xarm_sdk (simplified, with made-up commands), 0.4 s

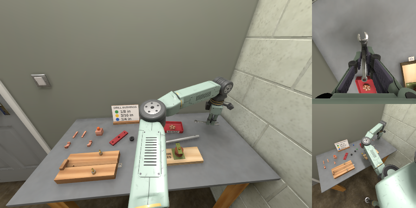R 777 -327 110, 14 -9 -99, -96 25 -16, 11. Base. Camera 246 0 548, 86 0 -51, 0 -100 0
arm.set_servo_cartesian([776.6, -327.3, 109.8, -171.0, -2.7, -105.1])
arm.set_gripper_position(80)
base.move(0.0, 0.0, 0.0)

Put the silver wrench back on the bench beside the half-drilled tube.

arm.set_servo_cartesian([786.0, -338.5, 47.9, -180.0, 0.0, -115.5])
arm.set_gripper_position(1)
